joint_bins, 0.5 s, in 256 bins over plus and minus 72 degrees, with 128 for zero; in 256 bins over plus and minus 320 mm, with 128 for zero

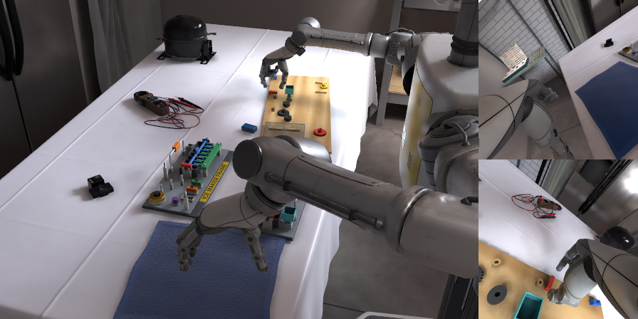R joints -8 71 12 84 75 -55 -7, 480 -762 50, 0 0 -100, 99 -11 0, 25, tips 14 22 134, 16 80 135, 6 47 80, -11 43 71. L joints 68 110 -62 131 -99 55 -131, 453 357 257, 0 0 -100, -100 0 0, 104, tips 9 10 133, 25 -112 135, 6 -113 135, -11 -113 131. Torso joints 659. Base. Camera 327 1006 875, 13 -83 -54, -99 -15 -1

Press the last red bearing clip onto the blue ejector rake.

128 127 127 129 126 129 130 61 128 128 128 128 128 128 128 128 128 128 128 128 128 128 128 128 128 128 128 255 128 128 128 128 128 128 128 128 128 128 128 128 128 128 128 128
